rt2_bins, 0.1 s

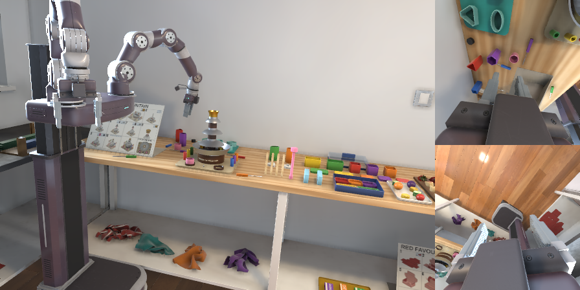R 277 -408 1136, 0 0 -100, -71 -70 0, 94. L 249 575 1018, -23 12 -97, -2 -99 -11, 37. Base. Camera 896 -1207 1337, -24 94 -25, 96 26 6

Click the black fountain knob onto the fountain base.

0 128 128 128 128 128 128 0 127 139 120 130 132 114 154 128 128 128
